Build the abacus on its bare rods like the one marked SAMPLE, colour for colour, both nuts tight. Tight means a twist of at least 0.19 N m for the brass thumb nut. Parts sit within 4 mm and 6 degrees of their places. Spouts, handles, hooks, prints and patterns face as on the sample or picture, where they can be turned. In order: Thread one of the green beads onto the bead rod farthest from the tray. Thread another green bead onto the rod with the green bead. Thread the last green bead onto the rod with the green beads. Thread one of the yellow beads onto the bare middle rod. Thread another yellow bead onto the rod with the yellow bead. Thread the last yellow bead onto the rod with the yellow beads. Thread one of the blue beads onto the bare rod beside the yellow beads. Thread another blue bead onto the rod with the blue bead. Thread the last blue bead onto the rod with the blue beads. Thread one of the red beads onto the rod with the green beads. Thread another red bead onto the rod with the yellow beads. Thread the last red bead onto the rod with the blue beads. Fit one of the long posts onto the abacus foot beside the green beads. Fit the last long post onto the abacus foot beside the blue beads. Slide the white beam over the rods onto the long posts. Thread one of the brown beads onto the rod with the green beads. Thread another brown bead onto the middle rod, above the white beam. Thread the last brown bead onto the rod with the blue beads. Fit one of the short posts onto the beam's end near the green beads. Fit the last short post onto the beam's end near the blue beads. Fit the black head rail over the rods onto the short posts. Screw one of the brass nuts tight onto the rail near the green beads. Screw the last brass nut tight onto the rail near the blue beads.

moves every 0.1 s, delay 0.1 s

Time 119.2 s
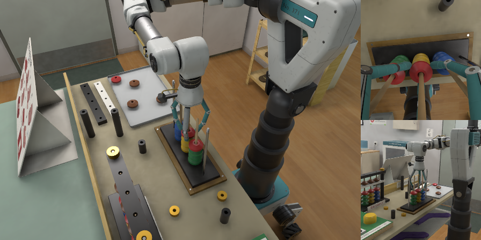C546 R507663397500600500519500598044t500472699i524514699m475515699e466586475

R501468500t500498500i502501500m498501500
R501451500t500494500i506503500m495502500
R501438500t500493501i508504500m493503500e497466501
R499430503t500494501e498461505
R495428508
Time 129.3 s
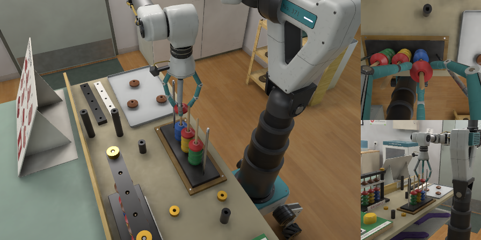C546 R502652410500600502508498600040t500474699i524514699m477513699e469582491

R502531499
R502518499
hold
hold
hold
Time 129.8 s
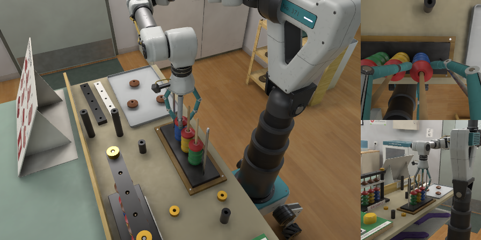C546 R502663410500600501508499600040t500474699i524513699m478513699e470586491

hold
R501497500t500509498i487492496m512493497
R501496500t500503499i495497499m504498499
R501495500t500499500i500501500m499500500
R501493499t500499500i501501500m499501500
R502483499t500498500i501501500m499501500
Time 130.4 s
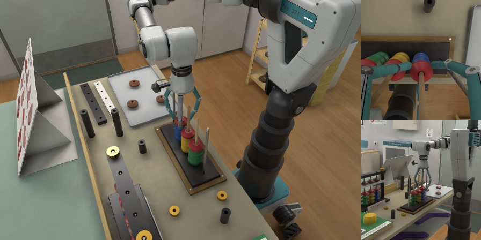C546 R502662410500600501508499600044t500473699i525515699m476514699e470586491

R502470499t500498500i502501500m499501500e499483503
R502453499t500495500i504502500m496503500e498474502
R501440499t500495500m495503500
R499432500
R495430500500499500500t500498500
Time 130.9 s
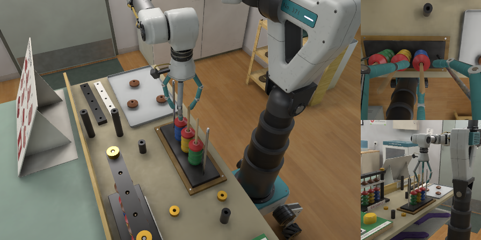C546 R502645410500600501508499600055t500467699i529517699m471517699e469577491

R484434502500496500500
R471443503500494500500
R455463505501490500500
R442483506500488500500
R435501506500486500500
